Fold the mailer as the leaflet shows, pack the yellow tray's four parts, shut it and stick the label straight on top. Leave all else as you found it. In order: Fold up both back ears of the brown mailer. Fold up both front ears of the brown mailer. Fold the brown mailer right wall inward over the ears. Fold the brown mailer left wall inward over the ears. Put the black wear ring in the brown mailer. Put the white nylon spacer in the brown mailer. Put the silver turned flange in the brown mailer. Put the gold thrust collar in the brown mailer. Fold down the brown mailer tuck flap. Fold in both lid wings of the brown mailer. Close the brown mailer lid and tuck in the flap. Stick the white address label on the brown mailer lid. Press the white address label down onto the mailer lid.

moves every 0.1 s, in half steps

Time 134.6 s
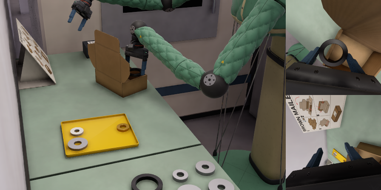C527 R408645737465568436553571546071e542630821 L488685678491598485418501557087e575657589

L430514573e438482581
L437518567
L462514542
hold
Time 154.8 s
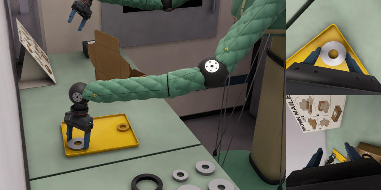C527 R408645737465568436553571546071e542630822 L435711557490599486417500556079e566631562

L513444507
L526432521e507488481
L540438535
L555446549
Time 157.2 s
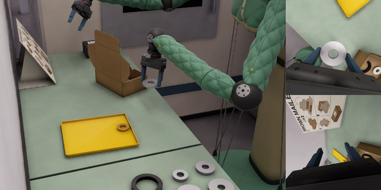C527 R408644737465568436553571546071e542630821 L510684644490598486418500557079e598654559

L478498593e442522582
L460496593e434514586
L449498584e433508584
L438498579e429500583
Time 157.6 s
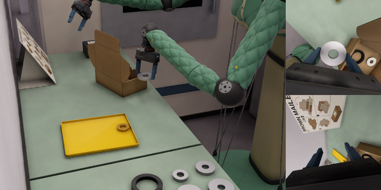C527 R408645737465568436553571546071e542630821 L502684663490598485418500557079e586657576

L431500575502502500500
L430500571
L430502571
L435512570
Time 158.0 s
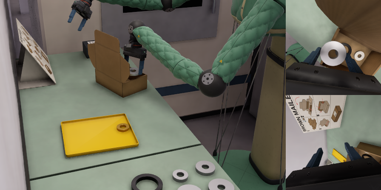C527 R408645737465568436553571546071e542630821 L486686680491599486418500557079e572656593

L439518567e445482577
L465512540
L489500512
hold
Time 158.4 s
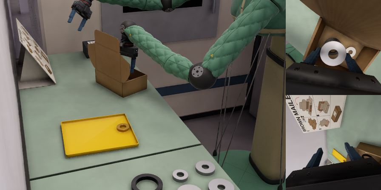C527 R408645737465568436553571546071e542630821 L477689689490599486418500557079e566654602

L503496495
hold
hold
hold
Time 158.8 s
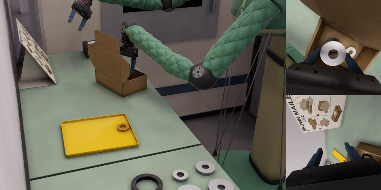C527 R408644737465568436553571546071e542630821 L478689689490599486418500557079e566654602

L500498500
hold
hold
hold
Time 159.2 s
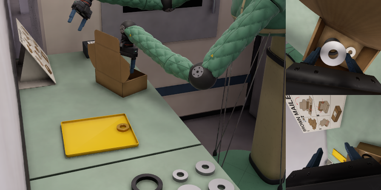C527 R408645737465568436553571546071e542630821 L477689689490599486418500557079e566654603

L502526499
L502556500
L502572500
L500562500
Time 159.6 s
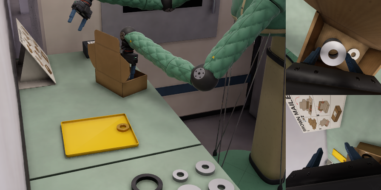C527 R408645737465568436553571546071e542630821 L477699689490599486418500557079e568657604

L502550499e501504513
L502536499
L502518499
L502510499500500500510
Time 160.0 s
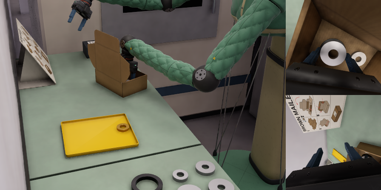C527 R408645737465568436553571546071e542630821 L477708689490599486418500557079e570658605

L502500499500500500507
hold
hold
hold
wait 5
